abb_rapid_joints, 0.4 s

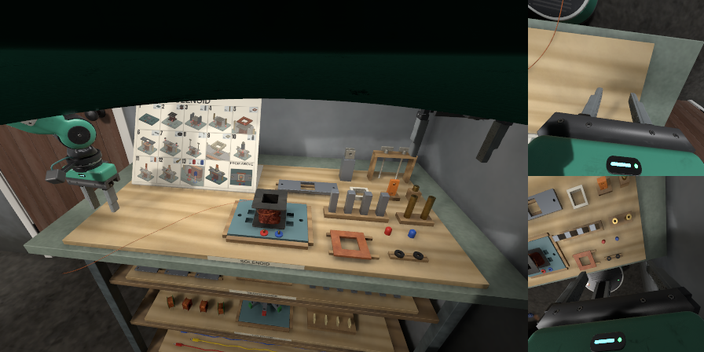R joints 21 29 -20 108 37 -115 29, 523 -284 254, 0 0 -100, 0 -100 0, 110. L joints 49 66 -96 86 71 -47 -150, 453 499 57, 0 1 -100, -1 100 1, 50. Torso joints 944. Base. Camera 37 -23 448, 85 18 -50, 20 -98 0
T_ROB_R: MoveAbsJ [20.9,28.9,-19.9,108.0,37.1,-115.2,28.6], vmax, fine, tool0;
T_ROB_R: g_MoveTo 110.0;
T_ROB_L: MoveAbsJ [49.3,65.8,-95.8,86.4,71.2,-46.8,-150.3], vmax, fine, tool0;
T_ROB_L: g_MoveTo 49.6;
Set_torso [944.1];
Set_base [0.0,0.0,0.0];

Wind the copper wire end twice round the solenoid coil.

T_ROB_L: MoveAbsJ [50.4,65.1,-97.0,86.1,71.3,-46.2,-169.6], vmax, fine, tool0;
